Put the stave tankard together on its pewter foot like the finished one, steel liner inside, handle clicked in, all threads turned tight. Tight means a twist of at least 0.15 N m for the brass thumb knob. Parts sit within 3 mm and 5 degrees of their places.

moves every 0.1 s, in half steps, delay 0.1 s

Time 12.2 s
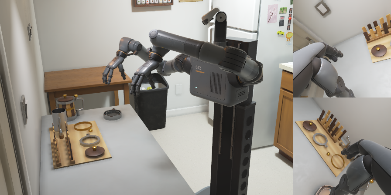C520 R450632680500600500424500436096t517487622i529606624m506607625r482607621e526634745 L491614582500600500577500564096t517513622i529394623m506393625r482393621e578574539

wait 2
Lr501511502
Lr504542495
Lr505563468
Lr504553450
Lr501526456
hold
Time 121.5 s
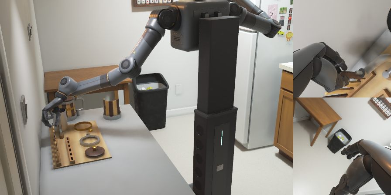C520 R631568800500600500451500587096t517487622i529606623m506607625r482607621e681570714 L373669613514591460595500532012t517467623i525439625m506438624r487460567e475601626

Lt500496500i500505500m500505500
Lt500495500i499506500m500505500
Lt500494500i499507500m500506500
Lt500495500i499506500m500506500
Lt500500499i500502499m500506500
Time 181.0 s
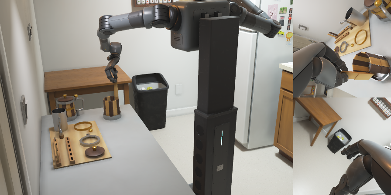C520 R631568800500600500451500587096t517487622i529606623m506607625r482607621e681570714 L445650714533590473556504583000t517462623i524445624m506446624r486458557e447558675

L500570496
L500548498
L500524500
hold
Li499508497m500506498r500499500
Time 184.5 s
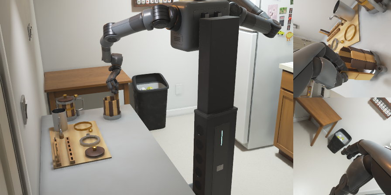C520 R631568800500600500451500587096t517487622i529606623m506607625r482607621e681570714 L446661714534590475558501582000t516461623i524445624m506445625r486457557e450564677

L495504494496500500500
L495504492494500499500
L495506491m500507496
L495506492498500500500
L495508492
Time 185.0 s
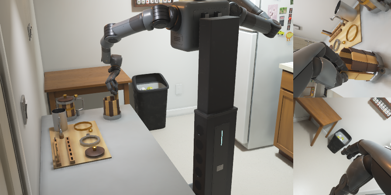C520 R631568800500600500451500587096t517487622i529606623m506607625r482607621e681570714 L444662712535589471558504582000t516461623i524445624m506446625r486457557e450565678

L498510496
L500510498
L500508502
hold
L502504502
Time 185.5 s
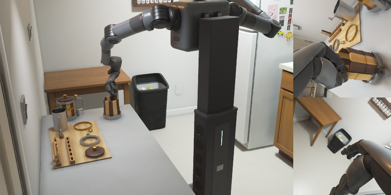C520 R631568800500600500451500587096t517487622i529606623m506607625r482607621e681570714 L444664711534589471558505582000t516461623i524445624m506445625r486457557e451567679

L500506500
L500508500
L500510498
L500512498
L500512500
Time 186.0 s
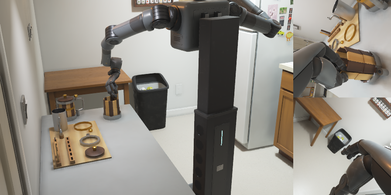C520 R631568800500600500451500587096t517487622i529606623m506607625r482607621e681570714 L444667711534589471558505582000t516461623i524445624m506445625r486457557e452568680

L500510500
L498510500
L498508500
L500504500
hold
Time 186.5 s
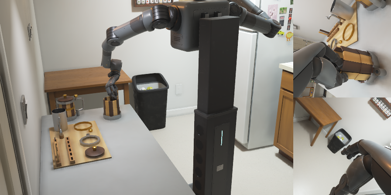C520 R631568800500600500451500587096t517487622i529606623m506607625r482607621e681570714 L444669712534589471558505582000t516461623i524445624m506445625r486457557e453570680

hold
hold
Lt501493498i500504498m500503498
Lt501500500i500501500m500501500
Lt500501500i500499500m500499500
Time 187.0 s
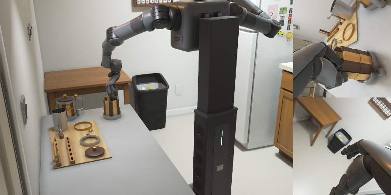C520 R631568800500600500451500587096t517487622i529606623m506607625r482607621e681570714 L444669712534589471558505582001t516462623i524444624m506445625r486457557e453570680

Lt500502500i500498500m500498500
Lt500502500i500498500m500498500
Lt500502500i500497500m500497500
Lt500508500i501493500m500491500r500502504
Lt500507500i501493500r500503506
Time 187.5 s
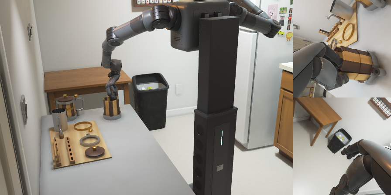C520 R631568800500600500451500587096t517487622i529606623m506607625r482607621e681570714 L444669712534589471558505582009t516466623i525440624m506440625r486457557e453570680

Lr500502507
Lr500501506
Lr500500504
hold
Lr500500501
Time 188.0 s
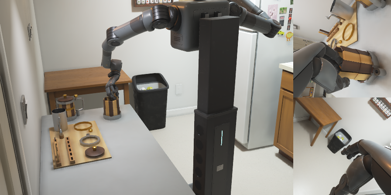C520 R631568800500600500451500587096t517487622i529606623m506607625r482607621e681570714 L444669712534589471558505582020t516471623i525435624m506434625r487460566e453570680

Lr500500501
hold
hold
L500488500
L500468500
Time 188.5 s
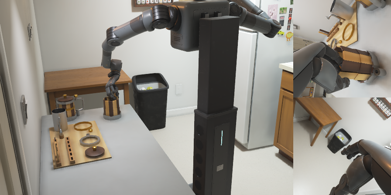C520 R631568800500600500451500587096t517487622i529606623m506607625r482607621e681570714 L444669712534589471558505581021t516472623i525435624m506434625r487460567e453569680

L491450489
L474438467
L455444443500502500500
L437462423
L427480408500504498500
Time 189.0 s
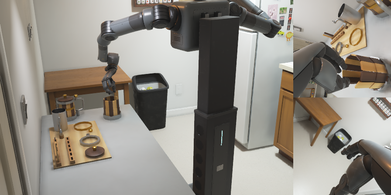C520 R631568800500600500451500587096t517487622i529606623m506607625r482607621e681570714 L434655700533590471559505581021t516472623i525435624m506434625r487460567e445557667

L423492402502504498500
L423498402502504500500
L425500402500506500500
L428498399500508500500
L432498395500508500500
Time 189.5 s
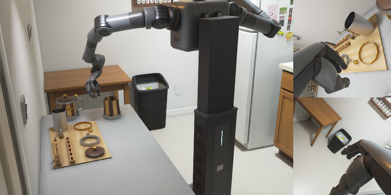C520 R631568800500600500451500587096t517487622i529606623m506607625r482607621e681570714 L415654676533590470562503578021t516472623i525435624m506434625r487460567e442550650

L438500392502510500500
L443500390502512502500
L449498387502512502500
L455498386502514500500
L459498386500516500500
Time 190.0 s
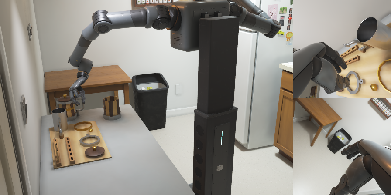C520 R631568800500600500451500587096t517487622i529606623m506607625r482607621e681570714 L398654642529590468571502570021t516472623i525435624m506434625r487460567e444543635

L465498383500518500500
L472500380502520500500
L478500378502522502500
L484498377502524502500
L488498379502524500500
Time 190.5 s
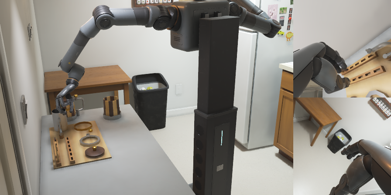C520 R631568800500600500451500587096t517487622i529606623m506607625r482607621e681570714 L390654609522590463584501554021t516472623i525435624m506434625r487460567e448537623

L488500379502524500500
L490504378502524500500
L491512388502522500500
L491522404502520500500
L492532432500514500500
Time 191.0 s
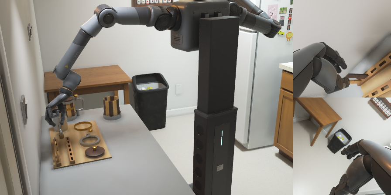C520 R631568800500600500451500587096t517487622i529606623m506607625r482607621e681570714 L387655580516591461593500537021t516472623i525435624m506434625r487460567e450539618

L496536462500508502500
L498528486
L498512496
hold
hold
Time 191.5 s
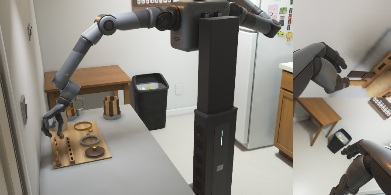C520 R631568800500600500451500587096t517487622i529606623m506607625r482607621e681570714 L386662572513591460595500532021t516472623i525435624m506434625r487460567e450546618

hold
hold
L500516502
L500532502t501498500i500502500m500503499e495534513
L500534502t501499500i500501500m500502499
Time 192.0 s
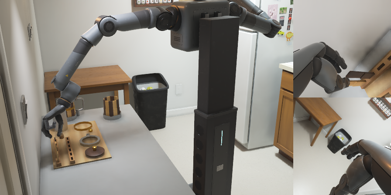C520 R631568800500600500451500587096t517487622i529606623m506607625r482607621e681570714 L386666573513591460595500532019t517471623i525436624m506436624r487460567e449550619

L498526500t501494499i500503500m500504499r500500499
L500516498t500498500m500502500r500501500
Lt500496499r500500499
Lt500501501i500501500r500500501
Lt500499500i500501500r500499500
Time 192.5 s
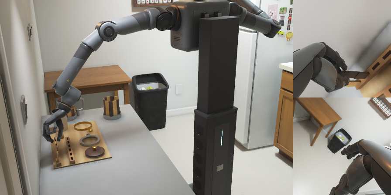C520 R631568800500600500451500587096t517487622i529606623m506607625r482607621e681570714 L386669572513591460595500532013t517468623i525438624m506438624r487460567e449554620

Lt500495499i500504499m500503499r500500498
Lt500497500i500504500m500504500r500500501
Lt500498501i500504501r500500501
Lt500499501i500503501m500503501
Lt500497501i500505500m500504501
Lt500496500i499506499m500504500
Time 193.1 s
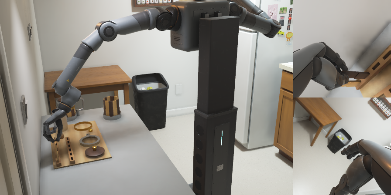C520 R631568800500600500451500587096t517487622i529606623m506607625r482607621e681570714 L386669572513591460595500532005t517464624i524443625m506442625r487459567e449554620

Lm500505500
Lt500495498i500503499m500502499
Lt501489496i500505498m500504498r500500497
Lt502483494i499507497m500506496
Li499508497r500500497
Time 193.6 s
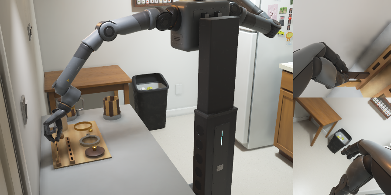C520 R631568800500600500451500587096t517487622i529606623m506607625r482607621e681570714 L386669572513591460595500532000t517462623i524445625m506445625r487459565e449554620

Lt502484494i499509496m500507496r500500497
Lr500500497
Lr500500497
Li499509497m500506497r500500497
hold
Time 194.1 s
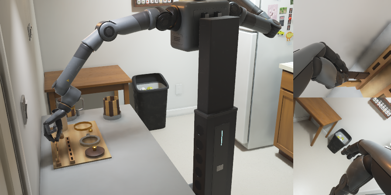C520 R631568800500600500451500587096t517487622i529606623m506607625r482607621e681570714 L386669572513591460595501532000t517462623i524445625m506446624r487459560e449554620

Lr500499497
hold
hold
L500478500r500499499
L504456504
L525452527
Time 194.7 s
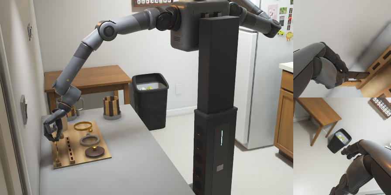C520 R631568800500600500451500587096t517487622i529606623m506607625r482607621e681570714 L386664573513591460595501532000t517462623i524445625m506445624r487458557e449549620

L548458555500498498500
L563472579
L575486594500498500500
L580494602500496500500
L580498602
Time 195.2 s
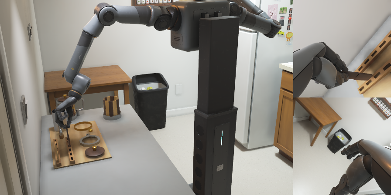C520 R631568800500600500451500587096t517487622i529606623m506607625r482607621e681570714 L403658594513591461594501533000t517462623i524445625m506445624r486458557e451531618

L580500600
L582500600500496500500
L582500600
L582500600498496498500
L580500600
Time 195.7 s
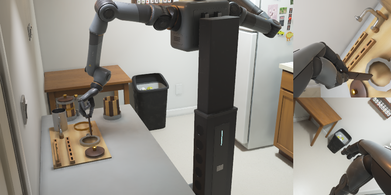C520 R631568800500600500451500587096t517487622i529606623m506607625r482607621e681570714 L423657618514591461593501536000t517462623i524445625m506445624r486458557e450530620

L580500600500498498500
L579500598500496500500
L579500596500496500500
L579500598e478548557
L580500600500498500500
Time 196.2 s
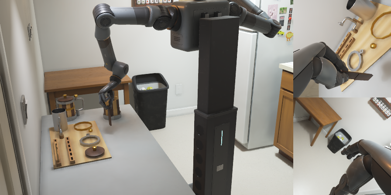C520 R631568800500600500451500587096t517487622i529606623m506607625r482607621e681570714 L448657648515591461592501538000t517462623i524445625m506445624r486458557e445541630

L578498600500496500500
L577500598
L572500603500496500500
L562500608
L539498614500498500500
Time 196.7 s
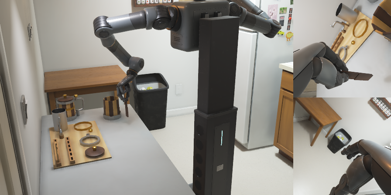C520 R631568800500600500451500587096t517487622i529606623m506607625r482607621e681570714 L467657673516591461591502541000t517462623i524445625m506445624r486458557e443558652

L511498617500496500500
L468498608
L430498590500498500500
L417504572
L426514555
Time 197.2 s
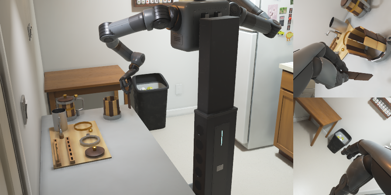C520 R631568800500600500451500587096t517487622i529606623m506607625r482607621e681570714 L461656702517590461590502544000t517462623i524445625m506445624r486458557e446562667

L450524536500500502500
L474528519
L491518507t502485495i499510496r500499499
hold
hold
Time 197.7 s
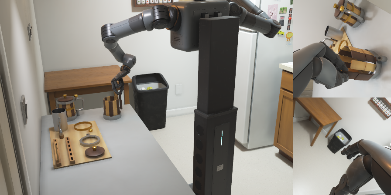C520 R631568800500600500451500587096t517487622i529606623m506607625r482607621e681570714 L451661709516590460590503544000t517462623i524445625m506445624r486457557e448565671

hold
L500502498
L498502496502500500500
L493502495
L491502493502502500500
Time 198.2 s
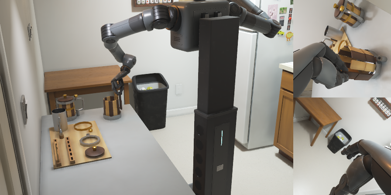C520 R631568800500600500451500587096t517487622i529606623m506607625r482607621e681570714 L450661708516591461590503544000t517462623i524446625m506446624r486457556e447564670

L493502493502502502500
L493504493
L491506495
L494508497
L498510498
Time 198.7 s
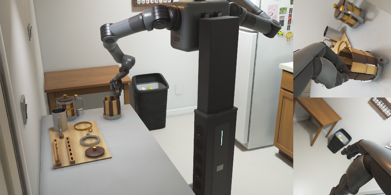C520 R631568800500600500451500587096t517487622i529606623m506607625r482607621e681570714 L448663707515591462590503543000t517462623i524446625m506446624r486457556e447564669

L500510500
L502506502
L502504502
L500506500
L500508500
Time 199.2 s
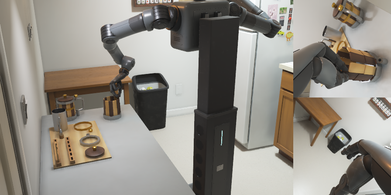C520 R631568800500600500451500587096t517487622i529606623m506607625r482607621e681570714 L449665707515591462590503543000t517462623i524446625m506446624r486457556e447565670

L500510500
L500510500
L500510500i499510496m500505498
L498510500
L498512500
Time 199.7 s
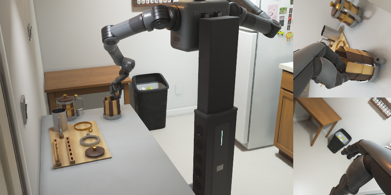C520 R631568800500600500451500587096t517487622i529606623m506607625r482607621e681570714 L448668707515591462590503543000t517462623i524446625m506445624r486457556e448567671

L500510500
L500506500
hold
hold
Lt502488496i499508497m500505498
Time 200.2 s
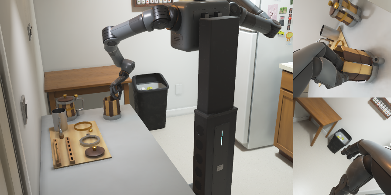C520 R631568800500600500451500587096t517487622i529606623m506607625r482607621e681570714 L448669707515591462590503543000t517462623i524446625m506445625r486457556e449568671

Lt501495499i500503499m500502499
Lt500501500i500499500m500499500
Lt500501500i500499500
Lt500502500i500498500m500498500
Lt500502500i500498500m500497500
Lt500505500i501494500m500495500r500501501
Lt500508500i501491500m500492500r500501505
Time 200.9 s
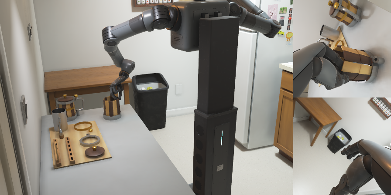C520 R631568800500600500451500587096t517487622i529606623m506607625r482607621e681570714 L448669707515591462590503543010t517467624i525440625m506440625r486457557e449568671

Lt500506500m500493500
Lr500501505
Lr500501505
hold
Lr500501504
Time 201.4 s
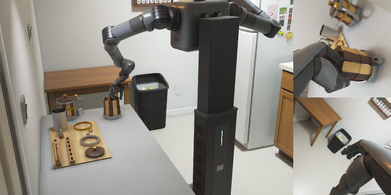C520 R631568800500600500451500587096t517487622i529606623m506607625r482607621e681570714 L448669707515591462590503543021t516472624i525434625m506434625r487459565e449568671

hold
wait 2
L500498500
L500480500
L500460498502498500500
L495458491502482500500
